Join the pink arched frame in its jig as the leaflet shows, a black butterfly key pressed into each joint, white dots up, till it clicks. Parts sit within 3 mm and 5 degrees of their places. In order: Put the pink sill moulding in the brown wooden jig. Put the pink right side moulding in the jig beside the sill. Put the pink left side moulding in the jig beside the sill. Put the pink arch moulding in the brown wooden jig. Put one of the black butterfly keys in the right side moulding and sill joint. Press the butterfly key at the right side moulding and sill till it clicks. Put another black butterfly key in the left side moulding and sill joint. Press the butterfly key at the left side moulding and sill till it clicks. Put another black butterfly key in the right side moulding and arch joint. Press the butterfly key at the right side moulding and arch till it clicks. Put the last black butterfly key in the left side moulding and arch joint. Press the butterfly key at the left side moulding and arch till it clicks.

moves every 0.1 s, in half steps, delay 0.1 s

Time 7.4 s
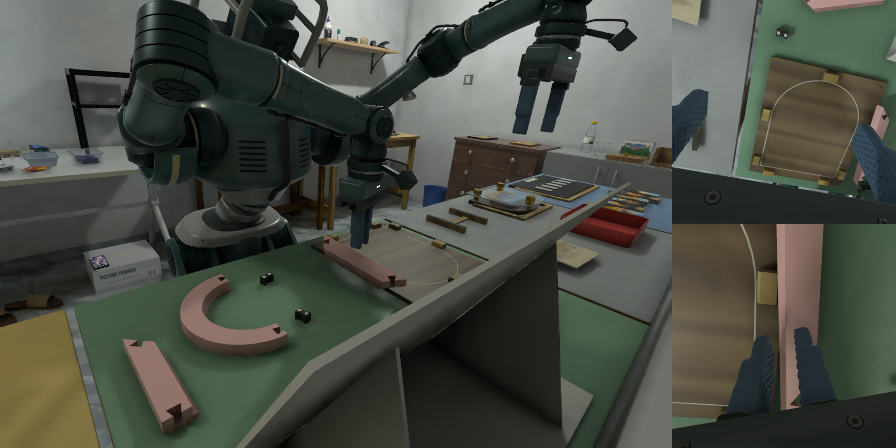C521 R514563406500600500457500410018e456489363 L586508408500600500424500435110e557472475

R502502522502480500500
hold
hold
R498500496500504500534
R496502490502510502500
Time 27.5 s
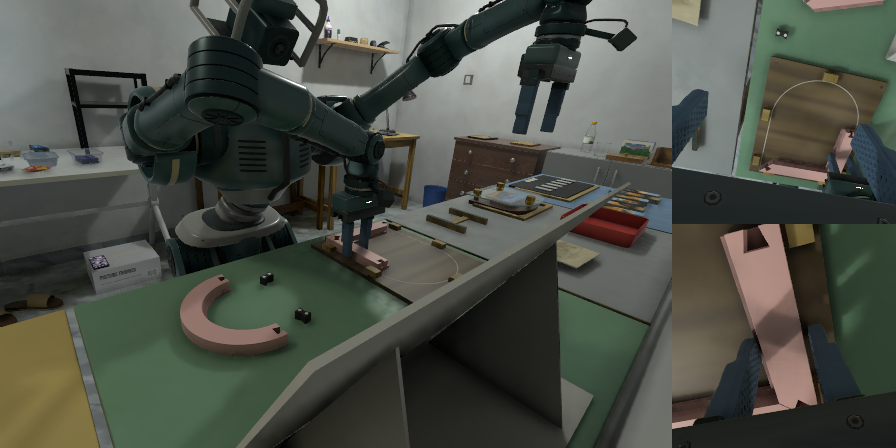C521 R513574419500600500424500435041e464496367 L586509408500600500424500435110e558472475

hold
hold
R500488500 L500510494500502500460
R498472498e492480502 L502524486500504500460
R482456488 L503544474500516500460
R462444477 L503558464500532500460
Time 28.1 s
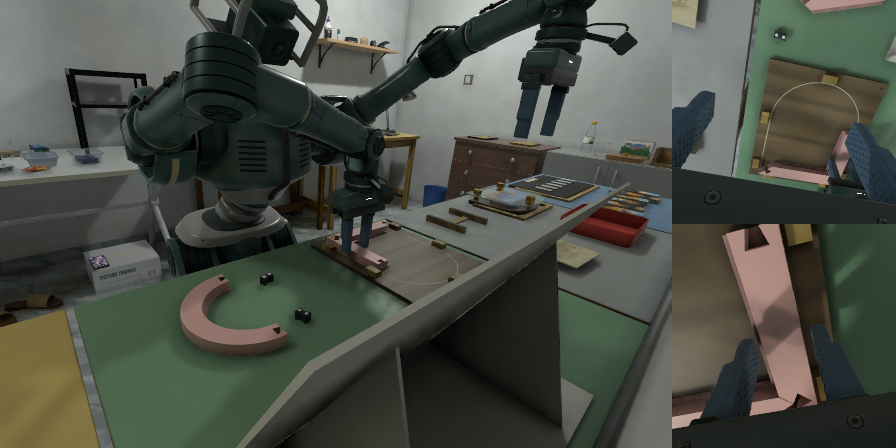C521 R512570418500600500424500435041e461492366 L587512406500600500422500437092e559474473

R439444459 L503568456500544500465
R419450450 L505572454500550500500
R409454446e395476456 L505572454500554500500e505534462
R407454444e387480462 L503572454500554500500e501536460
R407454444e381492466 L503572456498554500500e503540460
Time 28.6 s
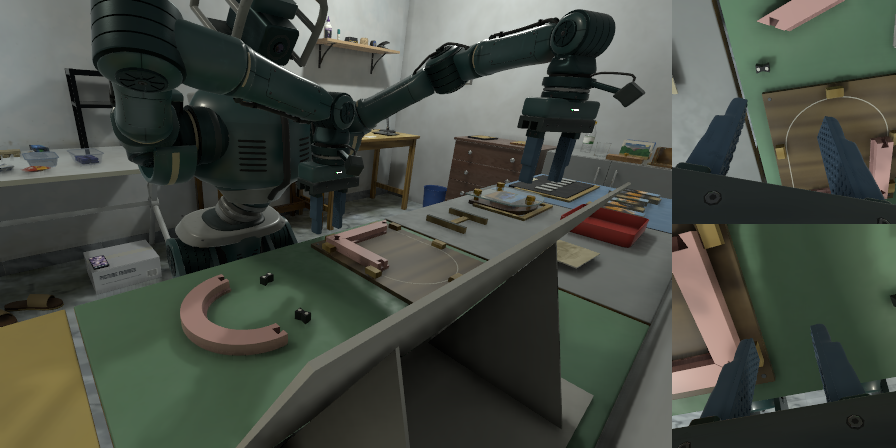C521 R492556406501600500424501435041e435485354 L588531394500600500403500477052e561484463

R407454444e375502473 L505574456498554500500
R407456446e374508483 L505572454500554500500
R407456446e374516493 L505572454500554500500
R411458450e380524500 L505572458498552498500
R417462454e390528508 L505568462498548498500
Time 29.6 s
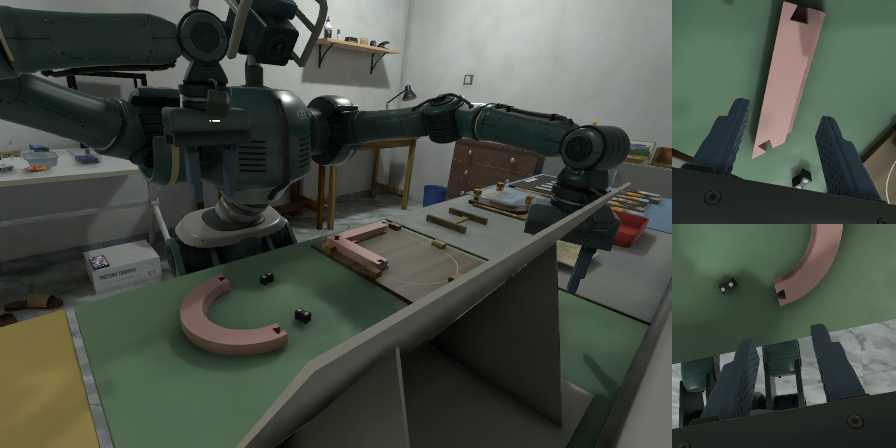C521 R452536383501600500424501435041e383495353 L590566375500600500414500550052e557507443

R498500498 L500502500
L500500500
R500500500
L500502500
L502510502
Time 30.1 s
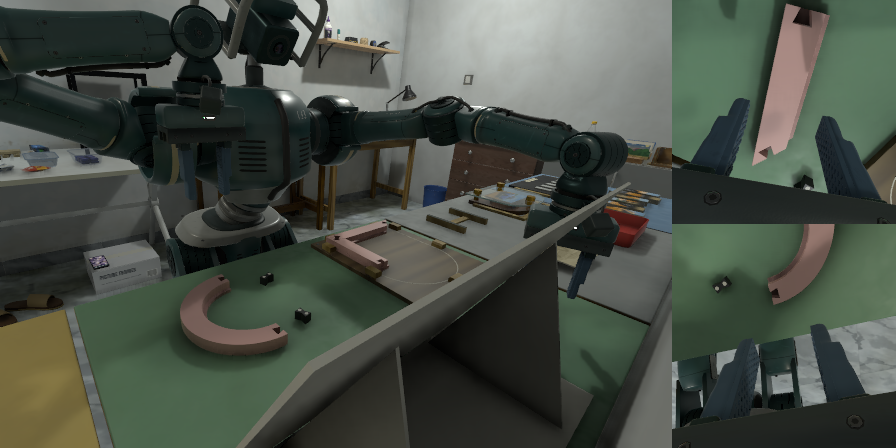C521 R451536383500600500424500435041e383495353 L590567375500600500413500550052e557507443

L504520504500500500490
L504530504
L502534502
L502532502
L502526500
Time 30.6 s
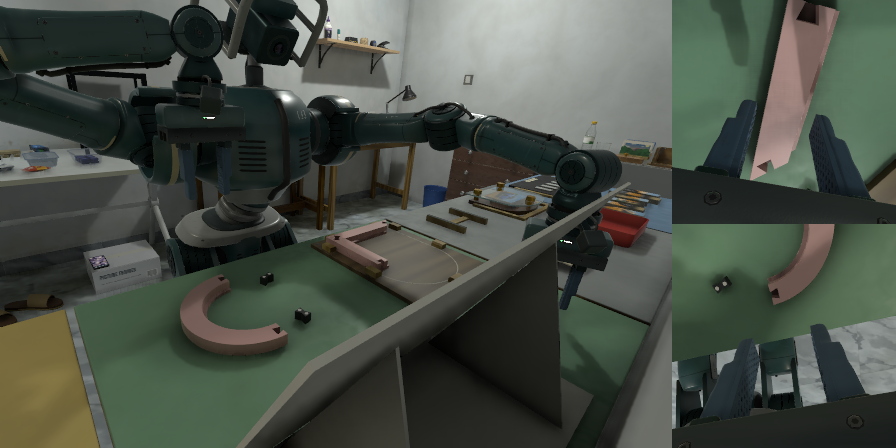C521 R451536383500600500424500435041e383495353 L590575376500600500414500550042e559511444

L500518500
L500510500
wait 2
L500500500
hold
L500500500500500500476
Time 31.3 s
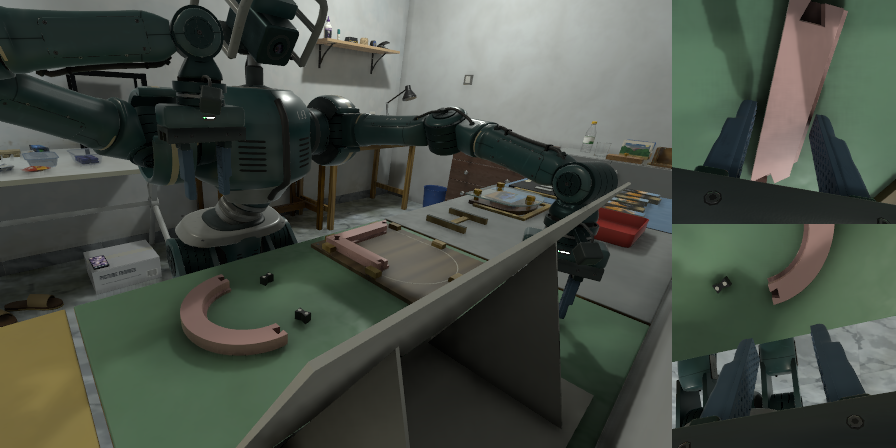C521 R451536383500600500424500435041e383495353 L590577376500600500414500550042e559512443

hold
hold
hold
hold
hold
L500488500
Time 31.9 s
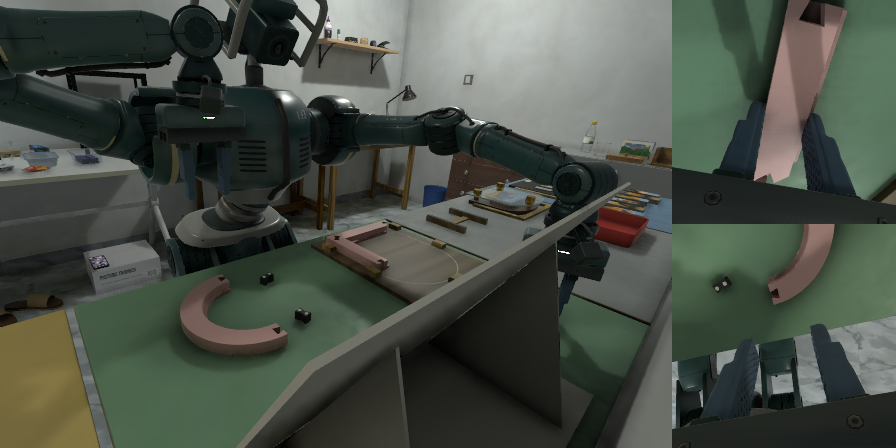C521 R451536383500600500424500435041e383495353 L590577376500600500414500550029e559512443

L498472502
L492448514e508454522
L485434528500496500500
L473448549500484500500
L459474567500474502500
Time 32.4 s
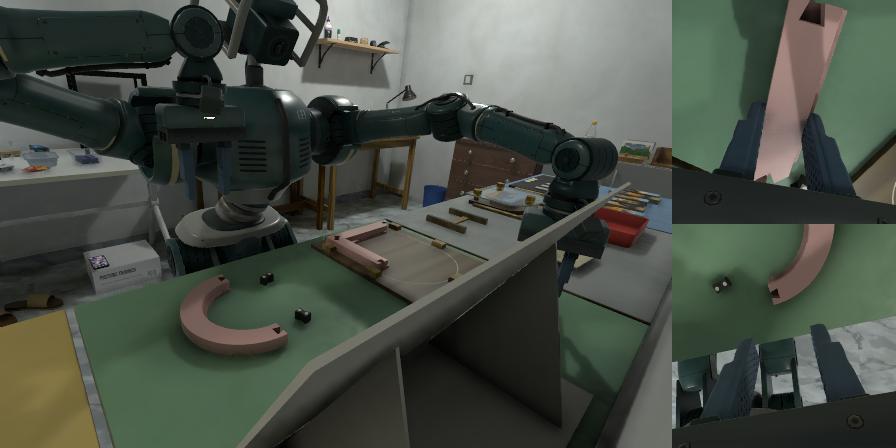C521 R451536383500600500424500435041e383495353 L588566380501600500412501548029e563500453

L454488579500464502500
L448496589500454502500
L444500595502448500500
L442500599502444500500e520486598
L442500599500444502500e520504598
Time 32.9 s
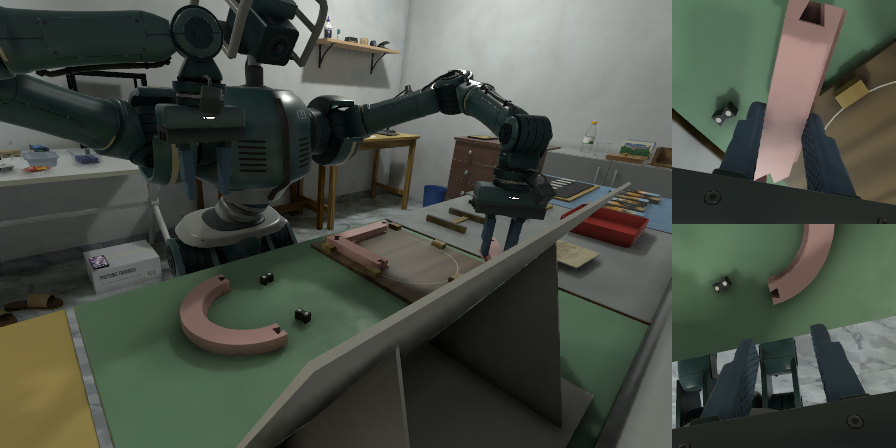C521 R451536383500600500424500435041e383495353 L574564403501600500400501509029e571491480

L444500597500444502500
L442500597502444502500
L442500597502444500500e506520588
L446502595502444500500e502526586
L448504591500450502500
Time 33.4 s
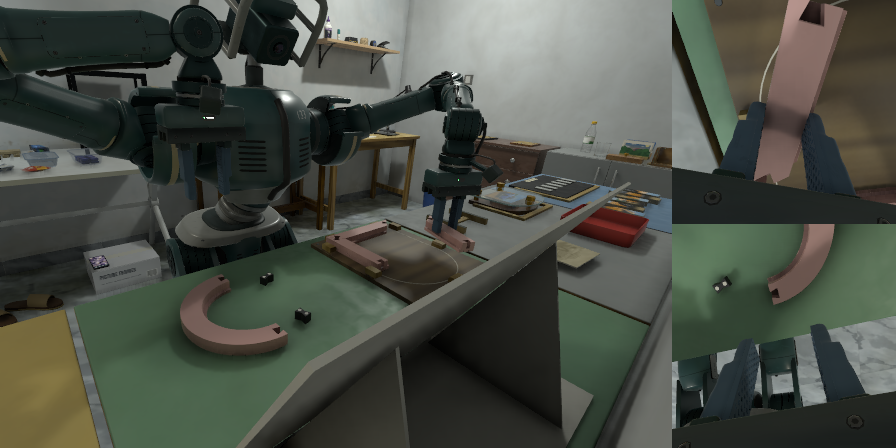C521 R451536383500600500424500435041e383495353 L558563430501600499410500457029e573495505

L452508581500460502500e495536572
L463516565502474500500e499540554
L475522545502486500500e499530534
L486520522
L494516510
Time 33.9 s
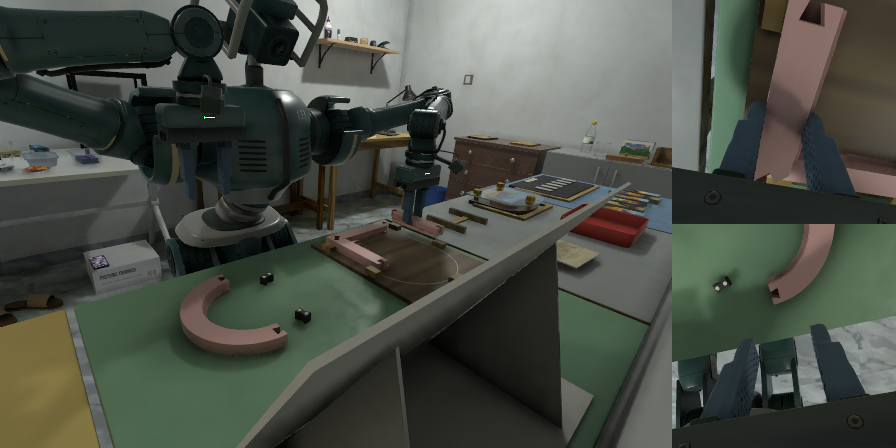C521 R451536383500600500424500435041e383495353 L547567448500600500424500435029e572503518

hold
L500502500
hold
hold
L500500498
L498502494
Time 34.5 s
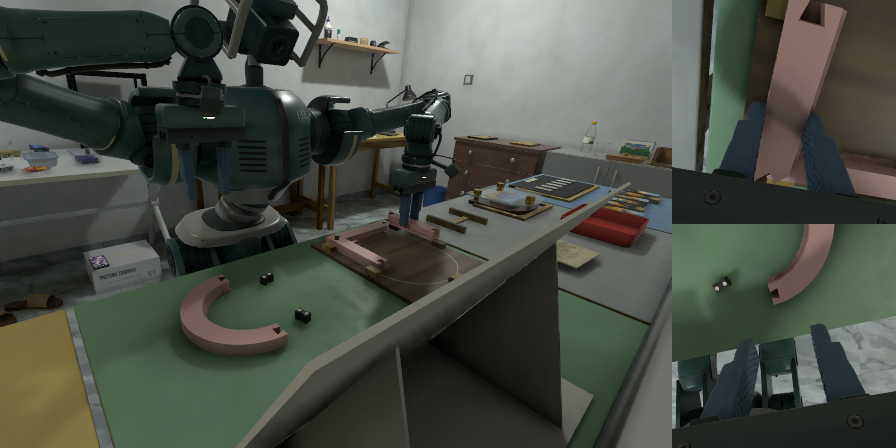C521 R451536383500600500424500435041e383495353 L547569448500600500424500435029e572503518

L498504490500498502500
L498506492
L500508498
L500510500
L498512500
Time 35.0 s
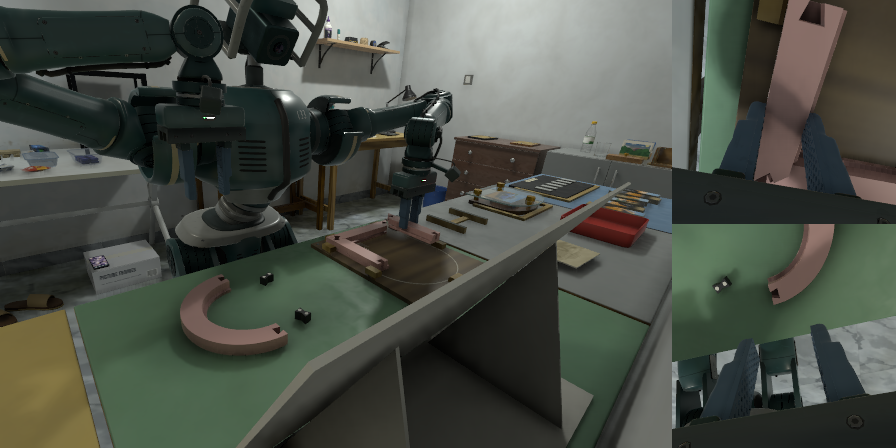C521 R451536383500600500424500435041e383495353 L546571447499600500425499434029e572503516

L498510502
L498510502
L498510500
L500512500
L500512500
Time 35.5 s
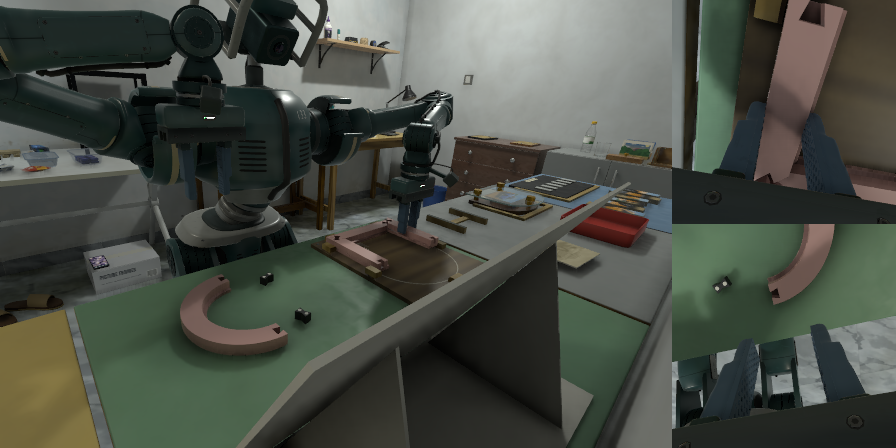C521 R451536383500600500424500435041e383495353 L546574447499600500425499434029e573504516

L500510502
hold
hold
L500490500
L500480500
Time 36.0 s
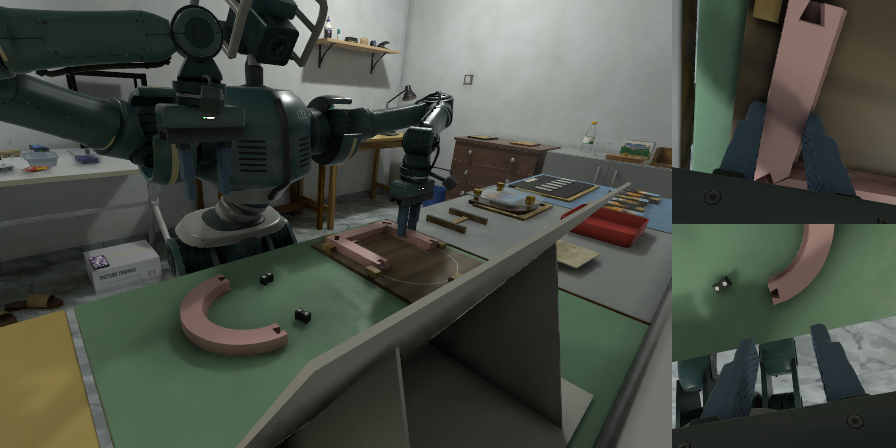C521 R451536383500600500424500435041e383495353 L546574447499600500425499434029e573505516

L500472500
L500470500
L500474500
L500480500
L500490500
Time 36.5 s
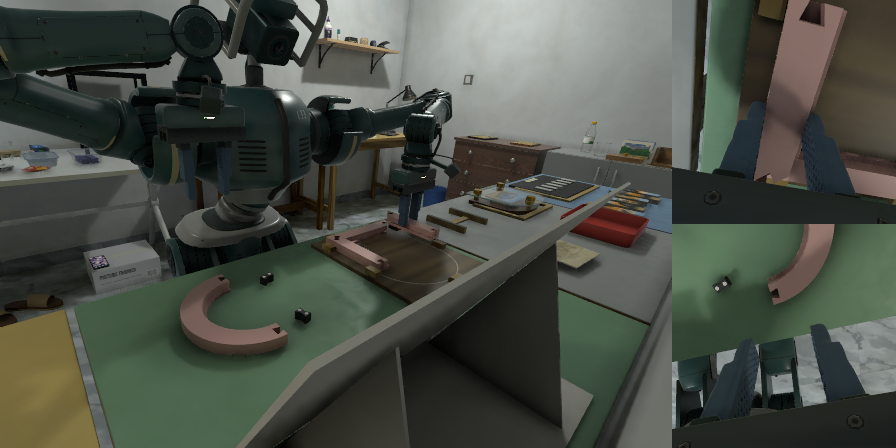C521 R451536383500600500424500435041e383495353 L546567447499600500425499434029e572503517

hold
L500500500
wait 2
L502504498
L502508498
L502510498
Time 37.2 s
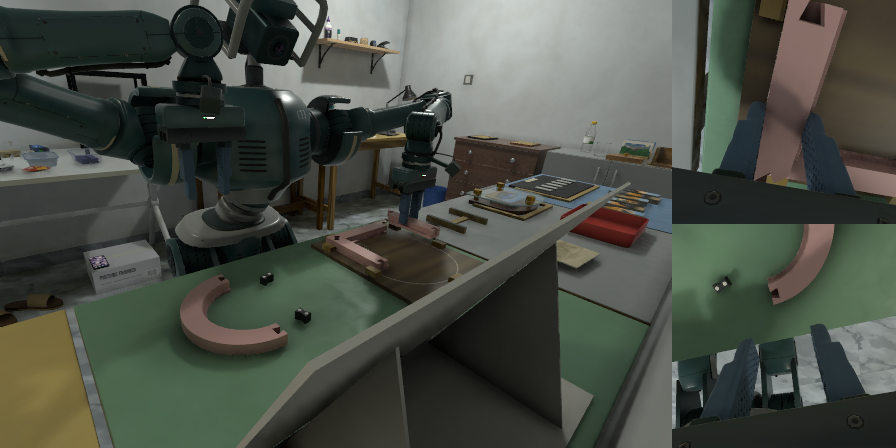C521 R451536383500600500424500435041e383495353 L546568447499600500425499434029e572503517

L502510498
L502510498
L502510498
L500512500
L498512502
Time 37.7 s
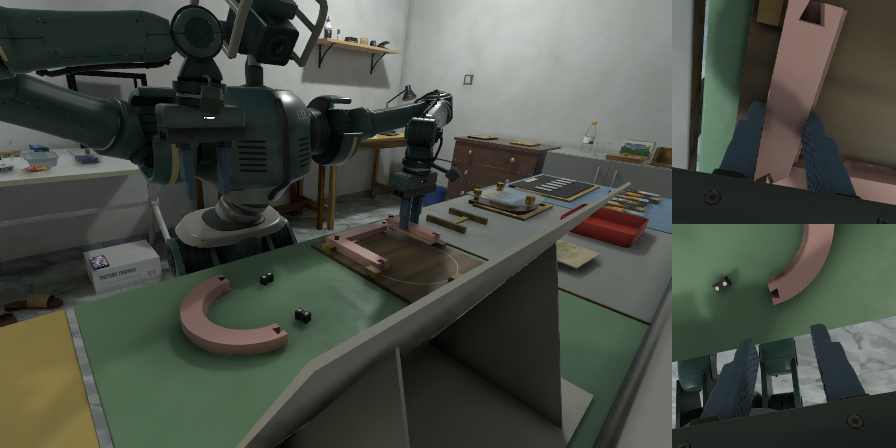C521 R451536383500600500424500435041e383495353 L547571447499600500425499434029e573504516

L496510502
L498510502
L500510500
L500510500
L498512502
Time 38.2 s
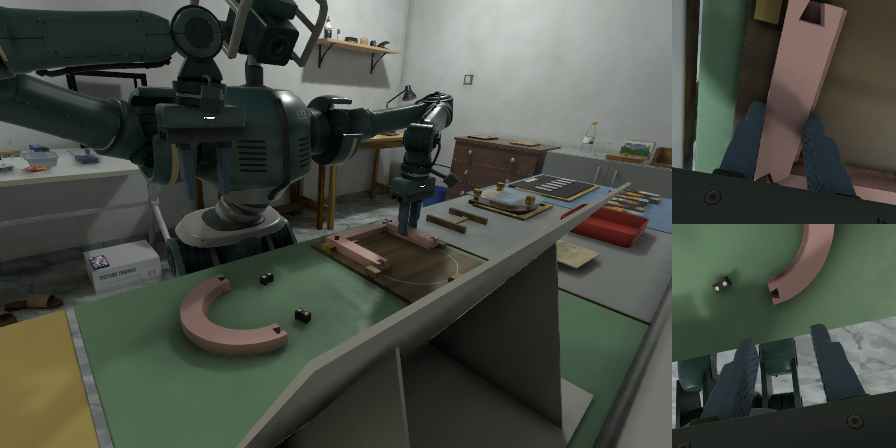C521 R451536383500600500424500435041e383495353 L546574447499600500425499434029e573505516

L498508502
hold
hold
L500500500500500500512
hold
hold
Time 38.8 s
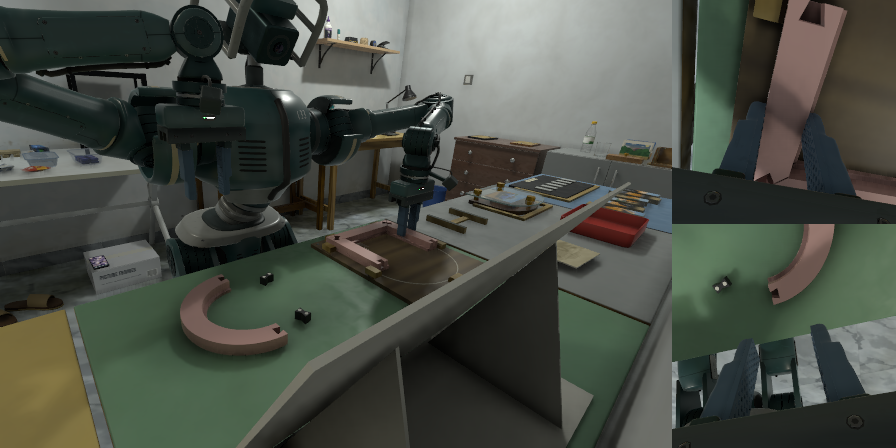C521 R451536383500600500424500435041e383495353 L546575447499600500425499434034e573505516

hold
hold
hold
L500490500
L500474498
L496454486
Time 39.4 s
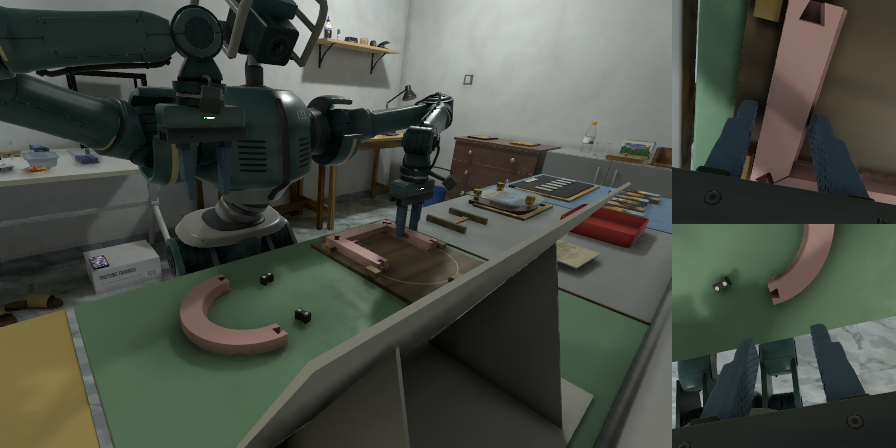C521 R451536383500600500424500435041e383495353 L546573447499600500425499434041e573505516

L489442470
L481450440e501448432
L470464415e498440398
L466474407
L468480413
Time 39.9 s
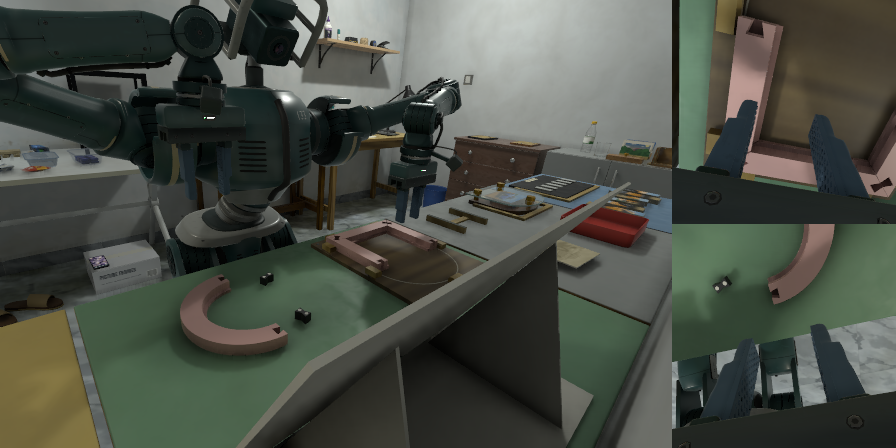C521 R451536383500600500424500435041e383495353 L541561432499600500425500434041e572492496

L474486427
L481490442498500498500
L487492462
L492494476
hold
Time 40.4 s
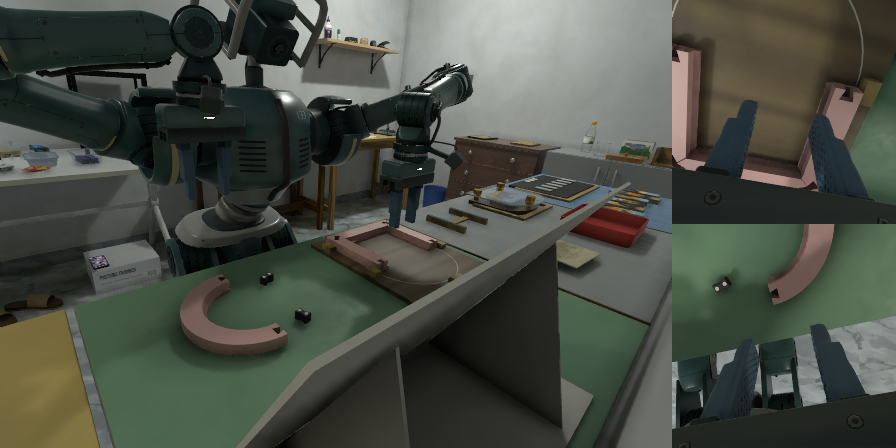C521 R451536383500600500424500435041e383495353 L535557416500600500425500434041e569488481

hold
hold
hold
B499500499
B495497491
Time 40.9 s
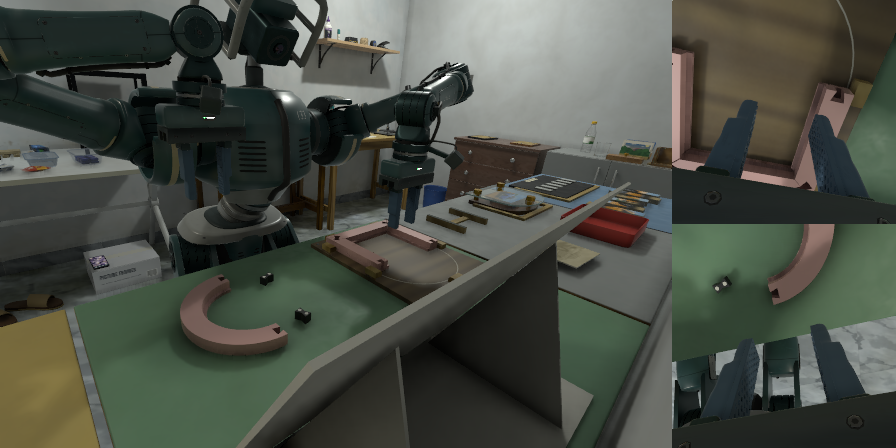C521 R451536383500600500424500435041e383495353 L535557415500600500425500434041e569488480

L500500500 B486492475
B476488458
B467484446
B462482438
B461482435
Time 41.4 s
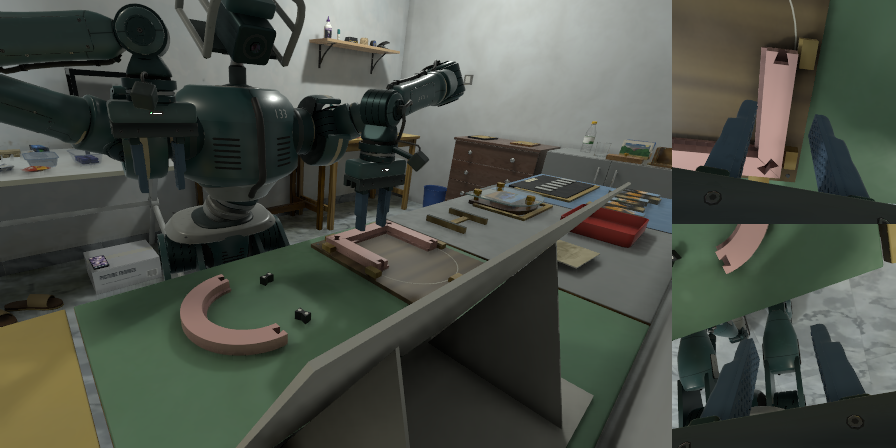C521 R423536390500600500414500448041e351495372 L511557408500600500415500447041e556489467

B464483438
B469485446
B476488459
B485492475
hold
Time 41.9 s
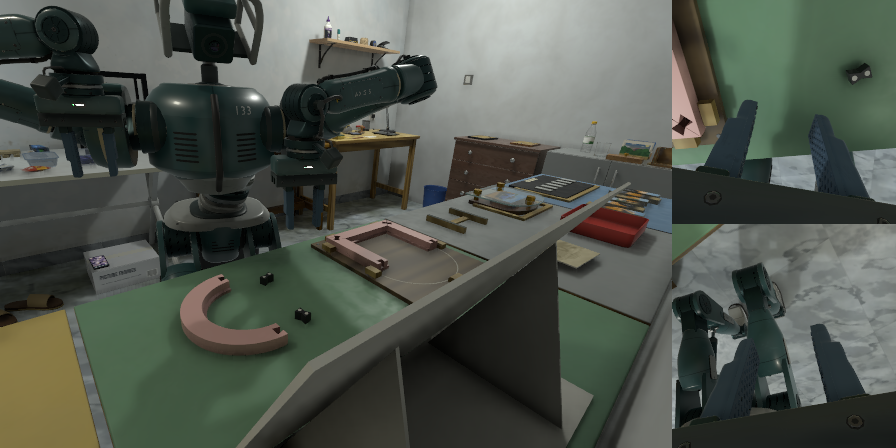C521 R394536404501600500406500465041e320495399 L484557406501600500407500464041e539488455

hold
hold
hold
hold
hold
